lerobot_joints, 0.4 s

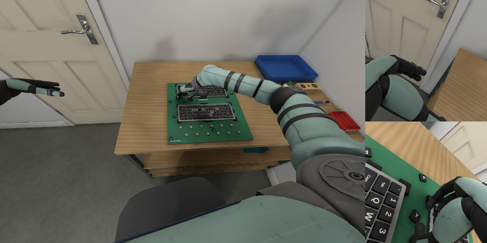R joints 61 51 -60 79 104 -54 -13, 575 -168 843, 0 0 -100, 52 85 0, 15, tips 14 20 90, 14 57 91, 5 37 62. L joints 34 94 -15 131 92 -60 135, 466 241 1102, 27 -78 -57, -79 -52 33, 81, tips 13 10 103, 18 -89 104, 3 -89 105. Torso joints 247. Camera 129 -19 1358, 51 -16 -84, -26 -97 3
{"right_j1.pos": 61.0, "right_j2.pos": 50.8, "right_j3.pos": -60.0, "right_j4.pos": 79.1, "right_j5.pos": 103.8, "right_j6.pos": -54.4, "right_j7.pos": -13.2, "right_grip.pos": 18, "right_thumb_x.pos": 13.8, "right_thumb_y.pos": 19.6, "right_thumb_z.pos": 90.5, "right_index_x.pos": 14.2, "right_index_y.pos": 57.5, "right_index_z.pos": 91.4, "right_middle_x.pos": 5.5, "right_middle_y.pos": 36.6, "right_middle_z.pos": 62.0, "left_j1.pos": 34.0, "left_j2.pos": 94.4, "left_j3.pos": -14.6, "left_j4.pos": 131.5, "left_j5.pos": 91.6, "left_j6.pos": -59.6, "left_j7.pos": 134.5, "left_grip.pos": 100, "left_thumb_x.pos": 12.7, "left_thumb_y.pos": 10.3, "left_thumb_z.pos": 103.3, "left_index_x.pos": 17.8, "left_index_y.pos": -89.0, "left_index_z.pos": 104.3, "left_middle_x.pos": 3.4, "left_middle_y.pos": -89.5, "left_middle_z.pos": 105.3, "t1.pos": 246.8}

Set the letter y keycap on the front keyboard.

{"right_j1.pos": 61.3, "right_j2.pos": 50.2, "right_j3.pos": -60.4, "right_j4.pos": 78.4, "right_j5.pos": 103.4, "right_j6.pos": -54.6, "right_j7.pos": -12.8, "right_grip.pos": 14, "right_thumb_x.pos": 14.3, "right_thumb_y.pos": 21.0, "right_thumb_z.pos": 90.1, "right_index_x.pos": 14.2, "right_index_y.pos": 55.0, "right_index_z.pos": 90.9, "right_middle_x.pos": 5.5, "right_middle_y.pos": 36.6, "right_middle_z.pos": 62.1, "left_j1.pos": 34.0, "left_j2.pos": 94.4, "left_j3.pos": -14.7, "left_j4.pos": 131.4, "left_j5.pos": 91.6, "left_j6.pos": -59.5, "left_j7.pos": 134.4, "left_grip.pos": 100, "left_thumb_x.pos": 12.7, "left_thumb_y.pos": 10.2, "left_thumb_z.pos": 103.3, "left_index_x.pos": 17.8, "left_index_y.pos": -89.0, "left_index_z.pos": 104.3, "left_middle_x.pos": 3.4, "left_middle_y.pos": -89.4, "left_middle_z.pos": 105.3, "t1.pos": 246.8}
